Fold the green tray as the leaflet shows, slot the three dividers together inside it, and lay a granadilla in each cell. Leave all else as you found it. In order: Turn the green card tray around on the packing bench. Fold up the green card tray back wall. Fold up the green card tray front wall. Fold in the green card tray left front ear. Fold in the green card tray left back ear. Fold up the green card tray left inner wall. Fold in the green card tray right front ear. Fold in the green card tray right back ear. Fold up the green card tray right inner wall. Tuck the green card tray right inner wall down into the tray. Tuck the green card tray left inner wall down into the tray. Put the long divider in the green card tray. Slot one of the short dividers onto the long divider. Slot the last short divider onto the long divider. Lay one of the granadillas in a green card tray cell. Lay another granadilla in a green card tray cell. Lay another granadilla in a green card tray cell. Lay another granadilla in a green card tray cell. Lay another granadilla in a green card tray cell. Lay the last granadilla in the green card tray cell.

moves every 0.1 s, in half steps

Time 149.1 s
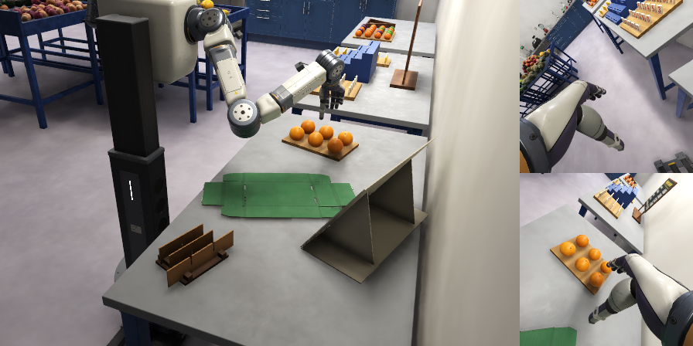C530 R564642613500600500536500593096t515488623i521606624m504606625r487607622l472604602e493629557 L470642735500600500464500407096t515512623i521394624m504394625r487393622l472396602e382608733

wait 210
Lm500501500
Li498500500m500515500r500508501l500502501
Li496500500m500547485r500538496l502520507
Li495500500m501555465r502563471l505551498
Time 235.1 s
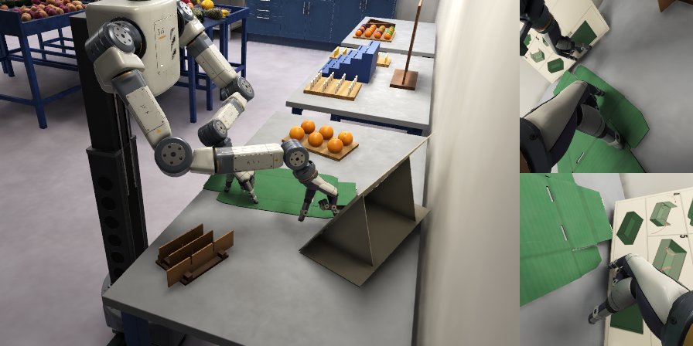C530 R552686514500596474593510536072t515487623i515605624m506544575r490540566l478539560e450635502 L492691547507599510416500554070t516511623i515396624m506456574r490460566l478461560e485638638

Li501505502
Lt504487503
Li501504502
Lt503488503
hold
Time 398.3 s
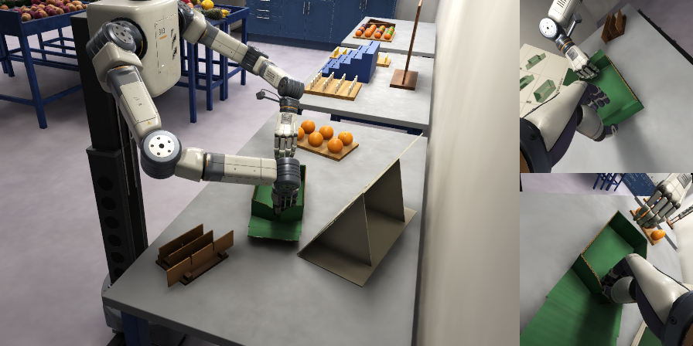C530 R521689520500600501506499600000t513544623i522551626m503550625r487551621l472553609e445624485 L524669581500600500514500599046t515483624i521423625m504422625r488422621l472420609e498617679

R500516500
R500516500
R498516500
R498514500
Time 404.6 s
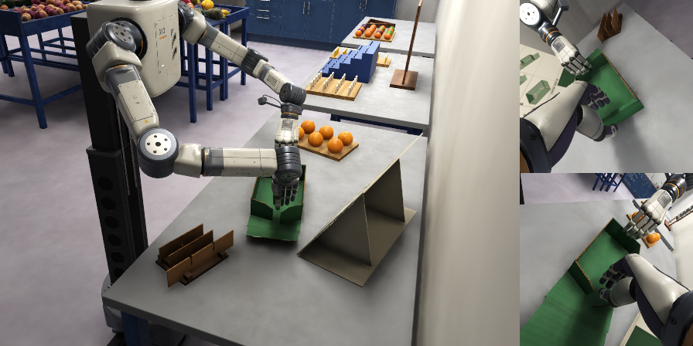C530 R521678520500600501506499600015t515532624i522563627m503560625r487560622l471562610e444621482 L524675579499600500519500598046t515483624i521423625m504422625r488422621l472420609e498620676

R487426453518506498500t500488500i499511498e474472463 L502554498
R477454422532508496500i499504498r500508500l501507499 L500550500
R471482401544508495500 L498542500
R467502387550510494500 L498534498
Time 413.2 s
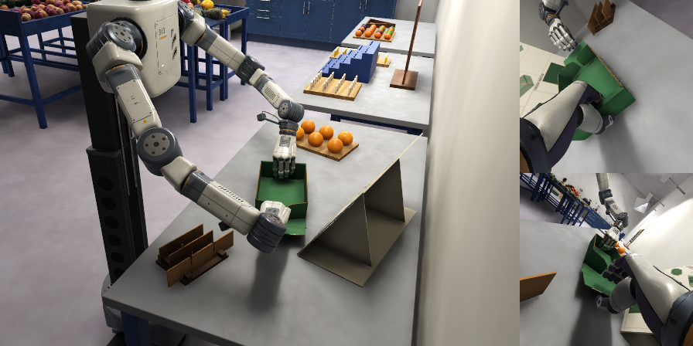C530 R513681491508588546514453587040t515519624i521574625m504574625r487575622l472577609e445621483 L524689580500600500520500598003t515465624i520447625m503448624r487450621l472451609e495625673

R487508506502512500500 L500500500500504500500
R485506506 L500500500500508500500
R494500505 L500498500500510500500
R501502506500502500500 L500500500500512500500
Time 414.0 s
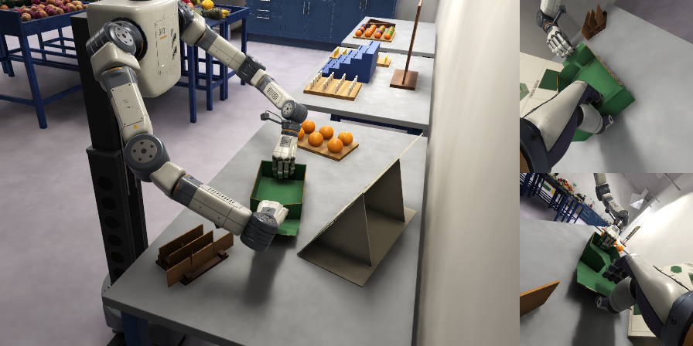C530 R512683496510588546519453586040t515519624i521574625m504574625r487575622l472577609e438625482 L524689580499600500529500596003t515465624i520446626m503448624r487450621l473451609e496625671

R502500518e493500495
R504486516
R504470516
R504454520498500500500 Lt500463481i499525487m502507497l500499500
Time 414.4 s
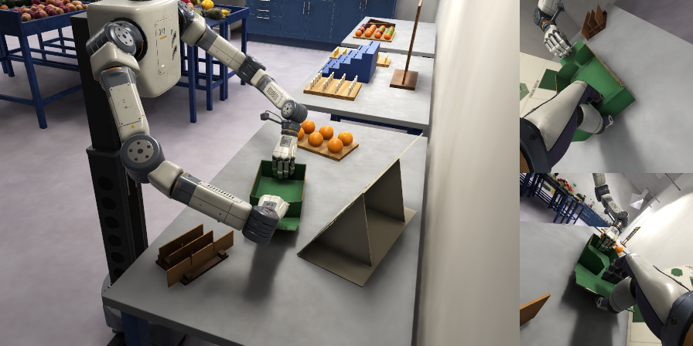C530 R513680499510588546519453586040t515519624i521574625m504574625r487575622l472577609e436625480 L524689580499600500529500596003t515465624i520446625m503448624r487450621l473451609e496625671

R505444528496500500500
R507440540496500500500
R507444547496500500500 Lm500506497l500501500
R508454549496500500500
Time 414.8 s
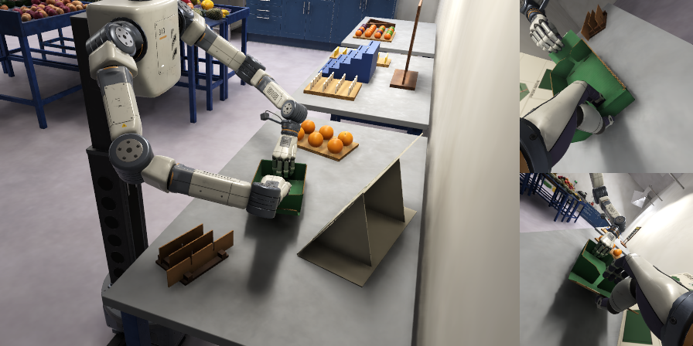C530 R514669506510590543519456588041t515518624i521574625m504574625r487575622l472577609e431623477 L524689580499600500529500596003t515466624i520447625m505448624r487451621l473451609e496625672

R509464543496500500500
R505480528
hold
Rt501503500
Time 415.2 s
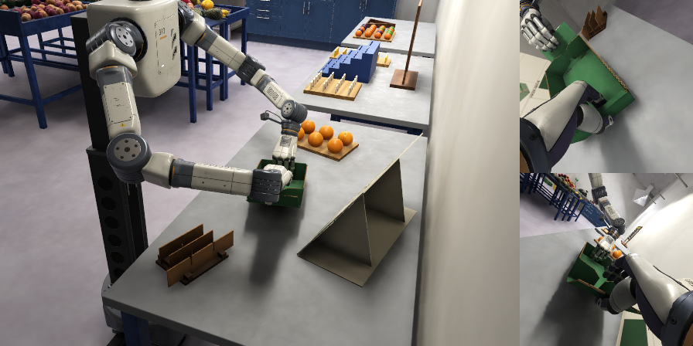C530 R515665511509590542519457588043t515517624i521574625m504574625r487575622l472577609e430623476 L524689580499600500529500596003t515466624i520447625m504448624r487451621l473452609e495625672

R500500500500500500500t501504500
hold
Rt500505500
hold
hold
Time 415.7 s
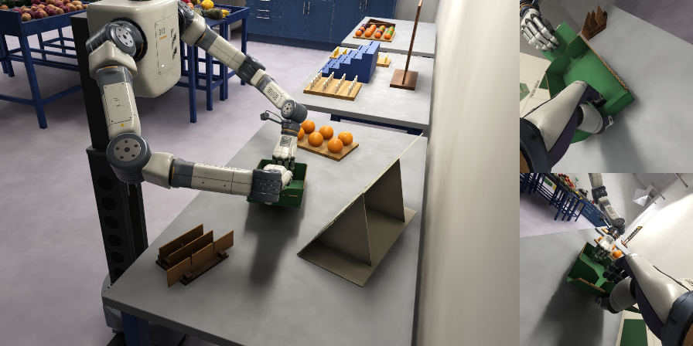C530 R515665511509590542519457588041t515518625i521574625m504574625r487575622l472577609e430623476 L524689580499600500529500596003t515466624i520447625m504448624r487451621l473452609e495625672

Rt501504500
R499504494t501504500
R498512480502500500500
R494524466504500500500
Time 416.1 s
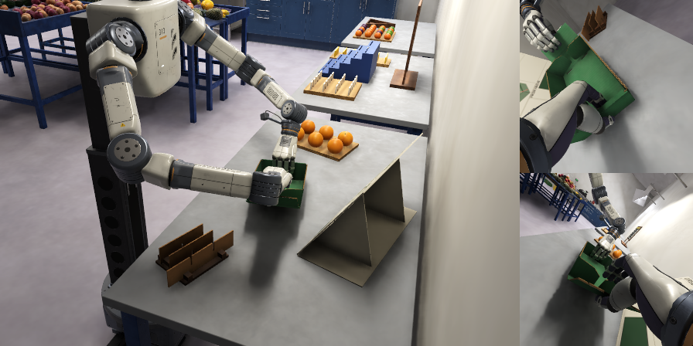C530 R514666509509590542519457588039t516521625i521574625m504574625r487575622l472577609e430623476 L524689580499600500529501596003t515466624i520447625m504448624r487451621l473452609e495625672

R493536457506500499500
R491546455506500499500t500501499
R493552457506500499500
R494556462t499498499
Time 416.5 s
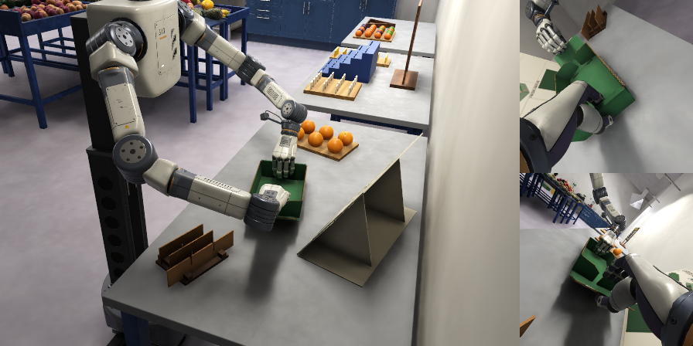C530 R513675500510588546519453586037t516522624i521574625m504574625r487575622l472577609e432624478 L524689580499600500529500596003t515465624i520447625m504448624r487451621l473452609e496625671

R495554472t499497500
R496546482
R497530488
R499516492
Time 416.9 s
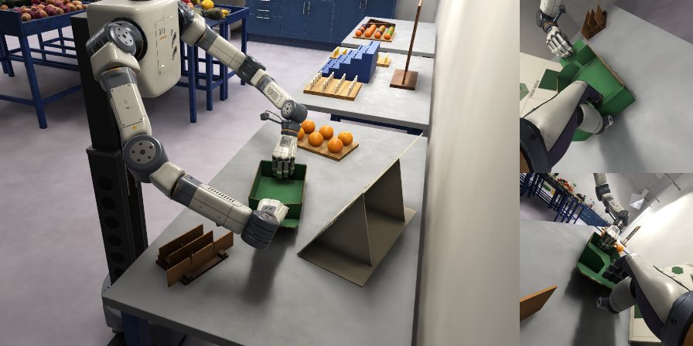C530 R512683497510588546519453586040t515519624i521574625m504574625r487575622l472577609e437626482 L524689580499600501529500596003t515465624i520447625m504448624r487451621l473451609e496625671

hold
hold
hold
Lt499479492i500512495m500503499r501503499l500499500
Lt500496499i500503499m500501500r500501500l500499500
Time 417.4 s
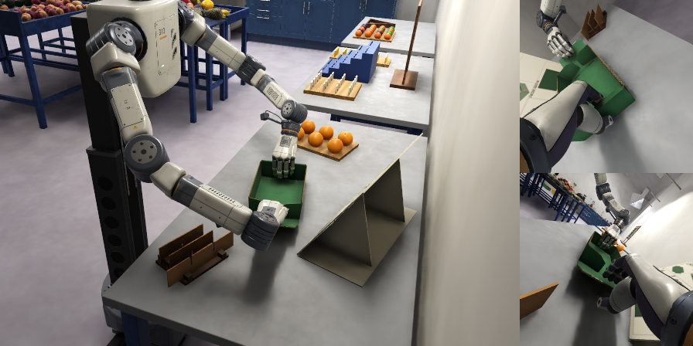C530 R512684496510588546519453586040t515519624i521574625m504574625r487575622l472577609e438626482 L524689580499600501529500596003t515466624i520447625m504448625r487450621l473451609e496625671

Lt500502500i500498500m500498500r500498500l500498500
Lt500503500i499495501m500496500r500497500l500496500
Lt500506499i500490500m500493500r499488500l500492500
Lt500513500i500479499m500484501r500477500l499476500
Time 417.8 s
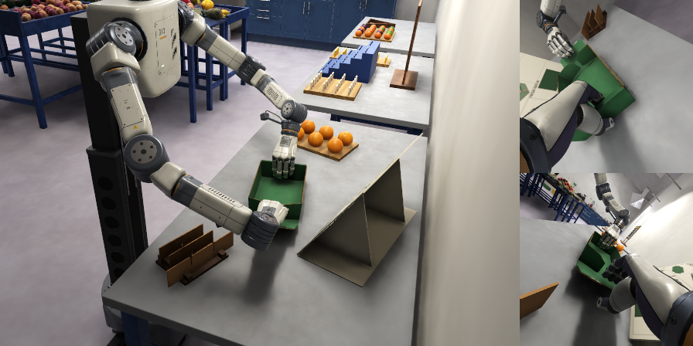C530 R512684496510588546519453586040t515519624i521574625m504574625r487575622l472577609e437626482 L524689580499600500529500596012t515470624i520441626m504443625r487445621l473447609e496625671

Lt500526500i500476500m500473501r500472500l500473502
Lt500534500i500467500m500469501r501468501l500463497
Lt500530499i500472500m500468500r501472501l500473494
Ll501484494
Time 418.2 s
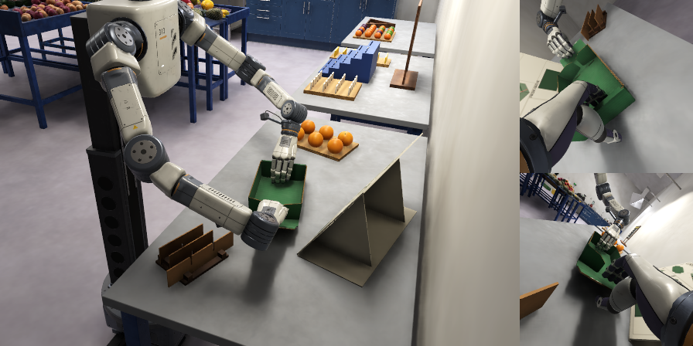C530 R512684496510588546519453586040t515519624i521574625m504574625r487575622l472577609e437626482 L524689580499600500529500596084t515505625i520404626m504408627r487407623l472406607e496625671

Lt500507498i501494499m500486499r500489499l501493497
Li501496499r500492499
Li501497499l499494497
Lt500501500l499494497
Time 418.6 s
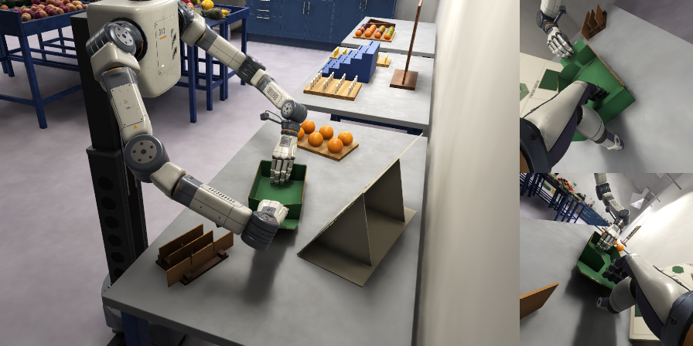C530 R512684496510588546519453586040t515519624i521574625m504574625r487575622l472577609e437626482 L524689580499600500529500596096t515512623i521395624m504394626r487394622l473400605e496625671

hold
hold
hold
R498498502 L494496487508486497500
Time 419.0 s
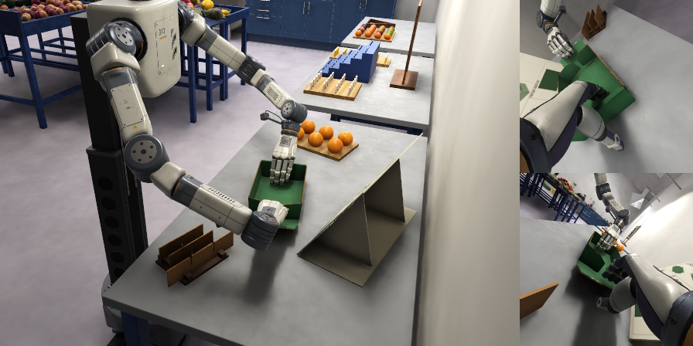C530 R512684496510588546519453586040t515519624i521574625m504574625r487575622l472577609e437626482 L524689580499600500529500596096t515512623i521395624m504394626r487393622l472396602e496625671

R498494504e493494491 L489492477514472496500
R497490506 L489494473512476497500
R497488506500498500500 L494502481e507494489
R495486509 L497510490
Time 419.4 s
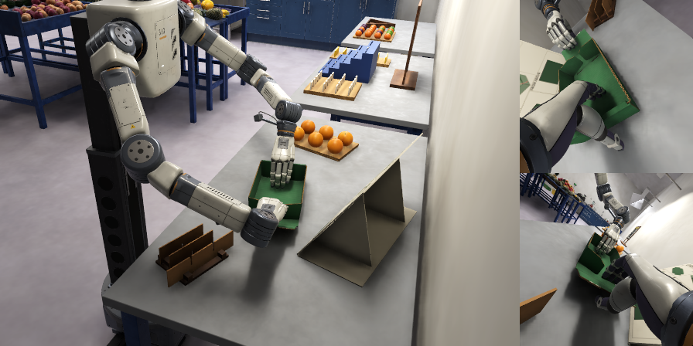C530 R512682497510588546518453586040t515519624i521574625m504574625r487575622l472577609e436625480 L522689576501600507516493598096t515512623i521395624m504394626r487393622l472396602e497624669

R497486508 L500514496
R497490506 L500516500500500500500
R498494504 L498518502m500499500
R500498500
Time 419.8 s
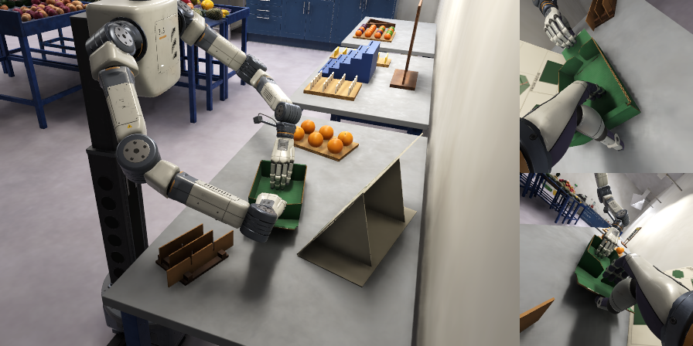C530 R511680499510588546518453586040t515519624i521574625m504574625r487575622l472577609e434625479 L522690575501600506516494599096t515512623i521395624m504395625r487393622l472396602e497625669

L500516502m500498500
R504500498500498500500
R502500500 Lm499497501
hold
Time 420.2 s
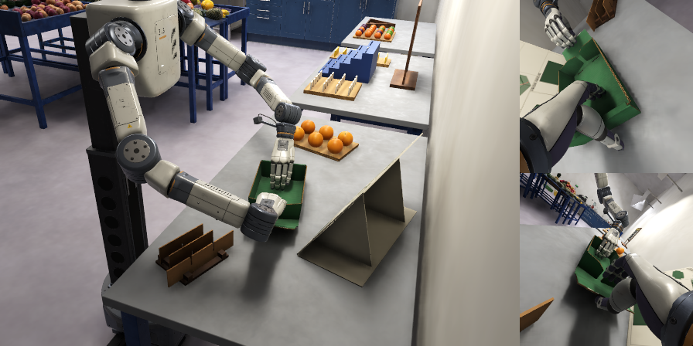C530 R511679499509588546517453587041t515519624i521574625m504574625r487575622l472577609e434625479 L522690575501600505516495599096t515512623i521395624m505395624r487393622l472396602e496625669

R502496502 Lm499496501
R505486506 Lm499496501
R505478509
R503474512 Lm499495501
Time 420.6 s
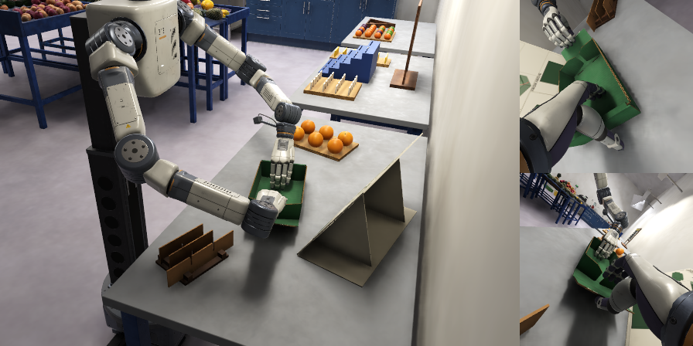C530 R511677500509588546517453587041t515519624i521574625m504574625r487575622l472577609e433624479 L522690575501600504516495599096t515512623i521395624m504395625r487393622l472396602e496625669

R504474514
R504476514t500501500 Lm499494500
R506480513
R506480513t501502500
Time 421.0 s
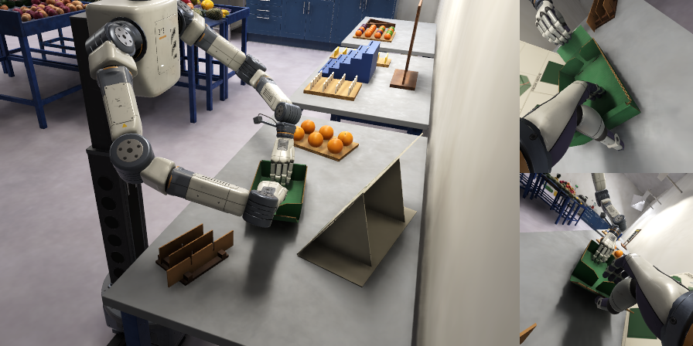C530 R511672503509588546517453587041t515518624i521574625m504574625r487575622l472577609e431624477 L522690575501600504516496599096t515512623i521395624m504395625r487393622l472396602e496625669

R503486512
R503492506t501502500 Lm498494500
Lm498493500
hold
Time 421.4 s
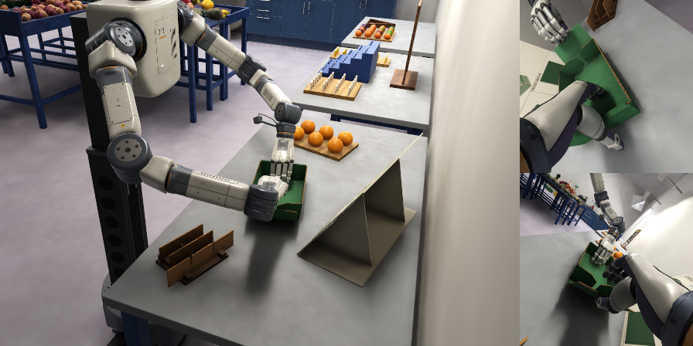C530 R512670505509588546517453587040t515519624i521574625m504574625r487575622l472577609e430623477 L522690575501600504516496599096t515512623i521395624m504395625r487393622l472396602e496625669

hold
Rt500501500
Lm498492499
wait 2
Lm499496500
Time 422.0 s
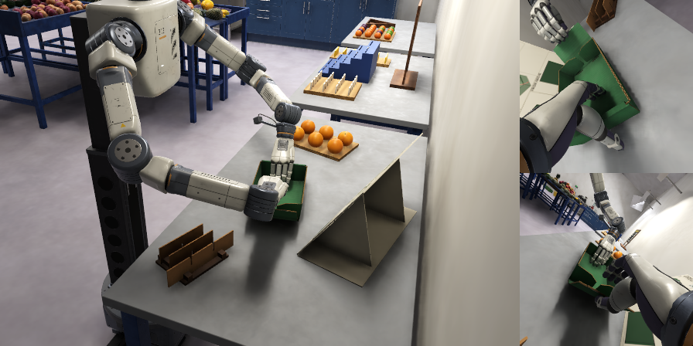C530 R512670505509588546517453587040t515520624i521574625m504574625r487575622l472577609e430623477 L522690575501600505516495599096t515512623i521395624m503388624r487393622l472396602e496625669

Lm500500501
R504502498t499501500 Lm500503501
Lm501504502
Lm501506502
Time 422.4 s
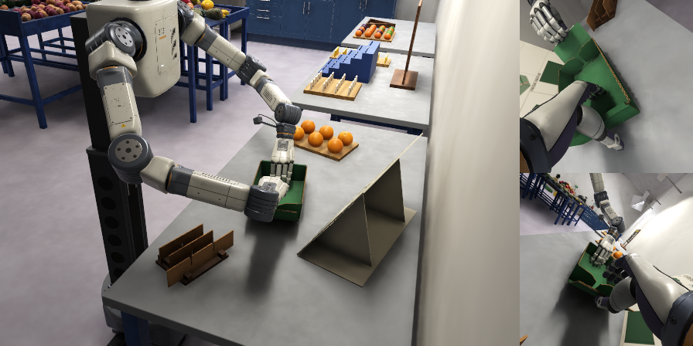C530 R512670504509588546517453587040t515520624i521574625m504574625r487575622l472577609e430623477 L522690575501600505516495599096t515512623i521395624m503386624r487393622l472396602e496625669

R502502500 Lm501508502
Lm501509502
Lm501510503
R503494508t500500501 L499514506m501511503
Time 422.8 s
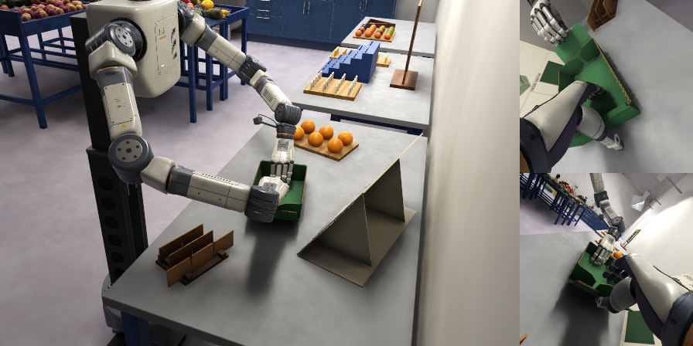C530 R512670504509588546517453587039t515520624i521574625m504574625r487575622l472577609e431623477 L522690574501600505516495599096t515512623i521395624m503387624r487393622l472396602e496625669

R504482522496500500500 L499516506m501512503
R508470537492500501500 L499518508m501513503
R512464555488500503500t500501499 L499520508m502514503
R514468567488500503500 Lm502515503
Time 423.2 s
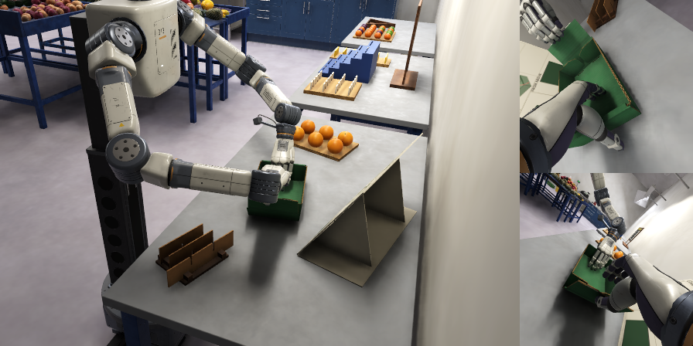C530 R513664512508591541518458589041t515519625i521574625m504574625r487575622l472577609e429622476 L522690574501600504516496599096t515512623i521395624m503388624r487393622l472396602e496625669

R515476577488500503500e506492497 Lm502516503
R515486579486500502500 L499520510m502516503
R517496579486500502500 Lm502517503
R513502565488500501500 Lm501518503
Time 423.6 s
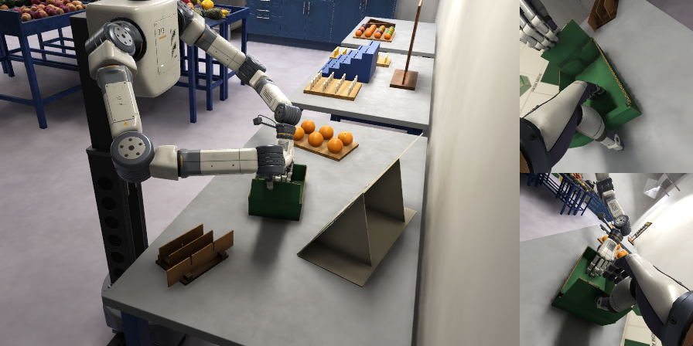C530 R516662527507594532518467593041t515519624i521574625m504574625r487575622l472577609e432622476 L522690574501600503516497599096t515513623i521395624m504390624r487393622l472396602e496625669

R509506545492500503500 Lm502519503
R507506523494500503500t501501499 Lm501518503
Lm501516503
Rt501502500 Lt500499500
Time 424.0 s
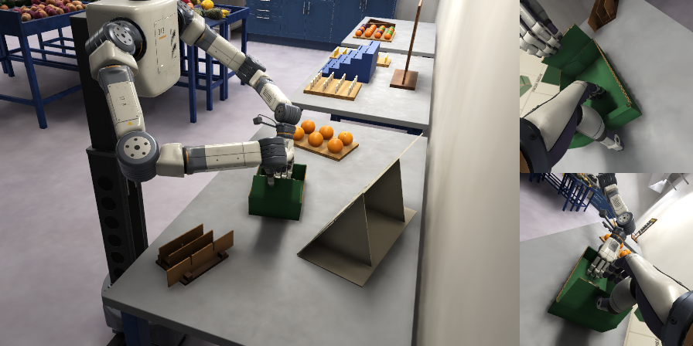C530 R517663531506596529519471594041t515518624i521574625m504574625r487575622l472577609e434622478 L522690574501600503516497599096t515513623i521395624m505400625r487393622l472396602e496625669

Rt501503500 Lm500509502
Lm500506502
Rt501503500 Lm500504502
Lm499501502
Lm499499502
Lm499497502
hold
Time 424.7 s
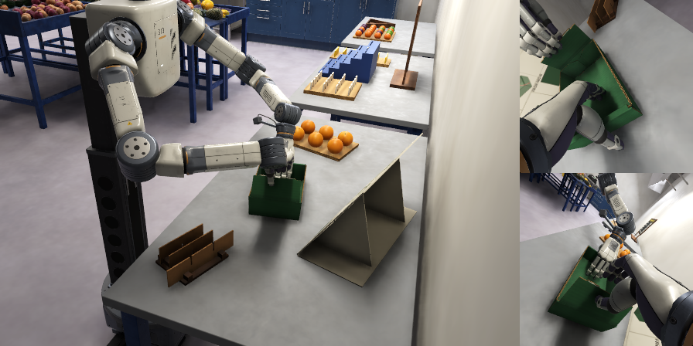C530 R516663531506596529519471594040t515519624i521574625m504574625r487575622l472577609e434622478 L522690574501600503516497599096t515512623i521395624m505402626r487393622l472396602e496625669

Lm499495501
Rt500502500 Lm499494501
Lm499492501
Lm499491501
R501500490 Lm499490501
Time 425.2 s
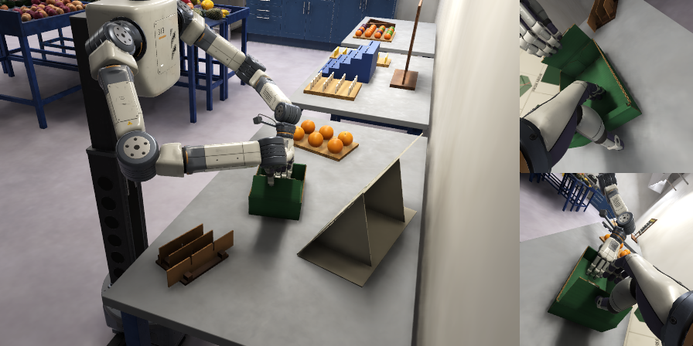C530 R516663531506596529519471594041t515519624i521574625m504574625r487575622l472577609e434622478 L522690575501600503516496599096t515512623i521395624m505400626r487393622l472396602e496625669

R499496470498500500500t501503500 Lm499489500
R494498444494502501500 Lm498488500
R491508421486502504500 Lm498487499
R490524411482500504500 Lm498486499
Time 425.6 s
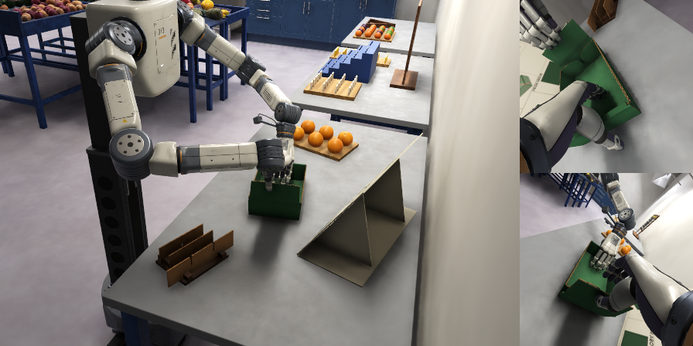C530 R514663520505597523520477595039t515521624i521574625m504574625r487575622l472577609e432620475 L522690575501600503516497599096t515512623i521395624m504399626r487393622l472396602e496625670

R490538409480500504500 Lm498486499
R490528417480498504500t500500501 Lm498485498
R491488421481496506500t499499500e495462476 Lm498484498
R493452420476494505500t499498500e501450472 Lm498484498
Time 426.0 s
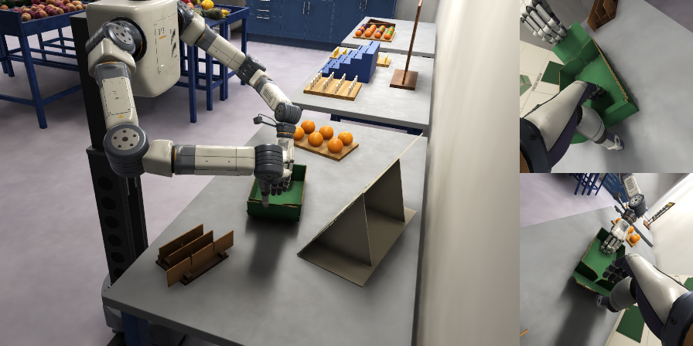C530 R512664504502599510518490598039t515521625i521574625m504574625r487575622l472577609e430616472 L522690575501600503516496599096t515512623i521395624m504392625r487393622l472396602e496625670

R490446415472496505500
R489464423470496505500
R493484440477498507500
R498496464484500504500 Lm500500501
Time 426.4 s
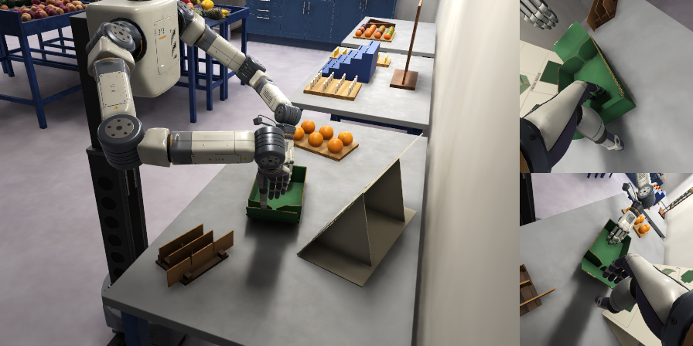C530 R510657489499600492516508598040t515519625i521574625m504574625r487575622l472577609e430608467 L522691575501600504516496599096t515512623i521394624m502378622r487393622l472396602e496625669

R500502484492500503500 Lm500504502
Lm501507503
Lm501509503
Li499501501m501512504
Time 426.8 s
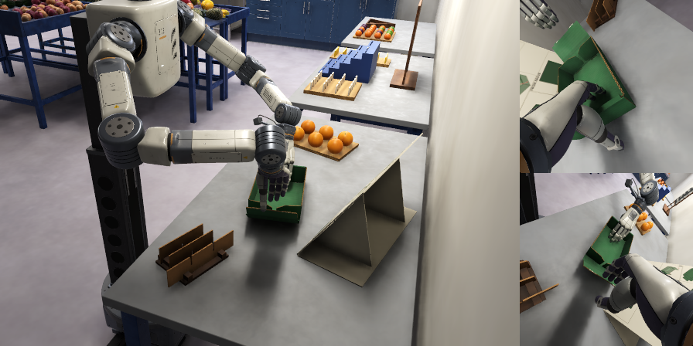C530 R510657488498599490516510598040t515519625i521574625m504574625r487575622l472577609e430607467 L522691575501600504516496599096t515512623i521395624m502378622r487393622l472396602e496625669

Lm501514504
Li499501500m502516504
Lm502517505
Lm502518505
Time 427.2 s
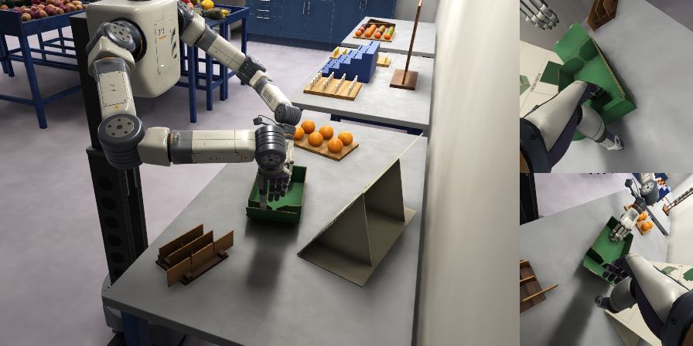C530 R510657488498600490516510598040t515519625i521574625m504574625r487575622l472577609e430607467 L522690574501600504516496599096t515512623i521396624m503383623r487393622l472396602e496625669

Li500501500m502520504
Li500502501m502521504
Li500501501m502523503
Li500499500m501522503
Li500497499m501520502
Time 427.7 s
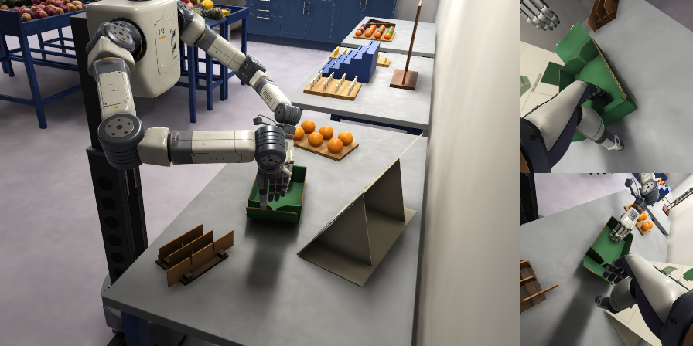C530 R510657488498600490516510598040t515519625i521574625m504574625r487575622l472577609e430607467 L522690574501600503516497599096t515512623i521397625m504393624r487393622l472396602e496625669

Lm501518502
hold
Lm500509503
Lm500505503
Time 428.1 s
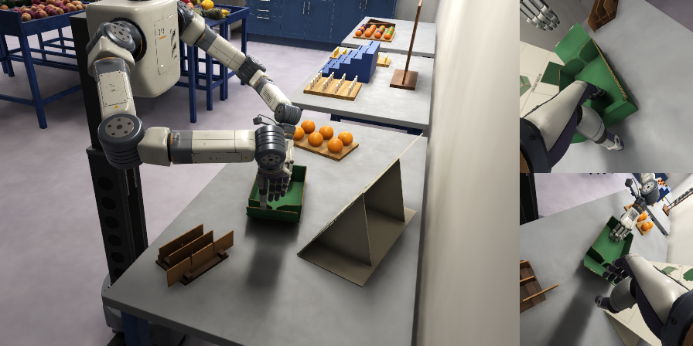C530 R510657488498600490516510598040t515519625i521574625m504574625r487575622l472577609e430607467 L522690574501600503516496599096t515512623i521396625m505406625r487393622l472396602e496625669

Lm499501503
Lm499499502
Lm499497502
Lm499496502
Lm499494502
Lm499492501
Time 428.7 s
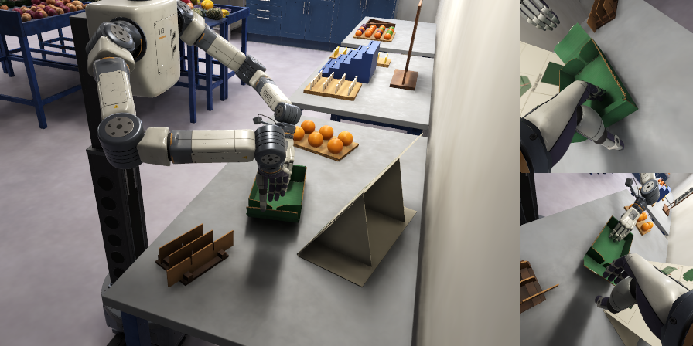C530 R510657488498600490516510598040t515519625i521574625m504574625r487575622l472577609e430607467 L522690575501600503516496599096t515512623i521396625m505405626r487393622l472396602e496625669

Lm499490501
Lm499488501
R504502498 Lm498487500
Lm498486500
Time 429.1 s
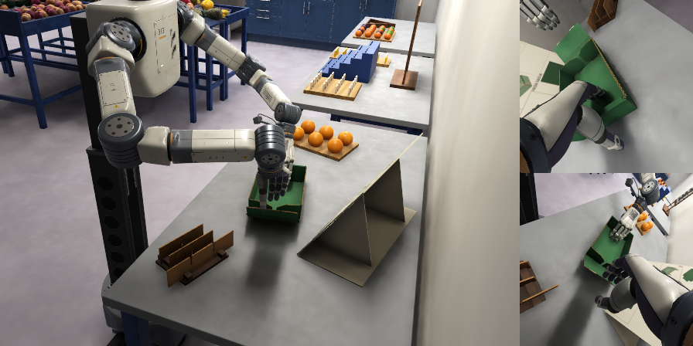C530 R510657489498599490516510598040t515519625i521574625m504574625r487575622l472577609e430607467 L522690575501600504516496599096t515512623i521396625m505403626r487393622l472396602e496625669

Lm498485499
Lm498484499
Lm498482498
Lm498481498
Lm498481498
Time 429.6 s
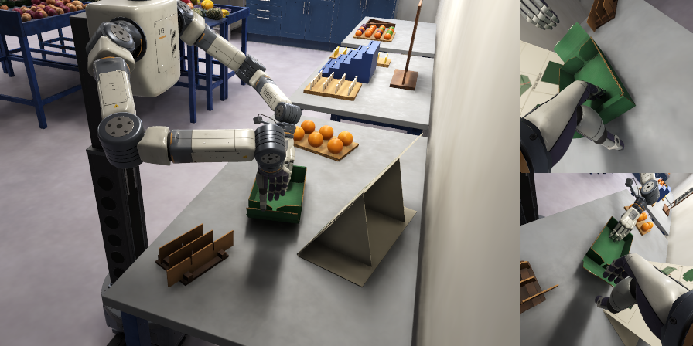C530 R510657489498599490516510598040t515519625i521574625m504574625r487575622l472577609e430607467 L522690576501600504516496599096t515512623i521396625m504396625r487393622l472396602e496625670

hold
Lm498488499
Lm499494499
Lm500498501
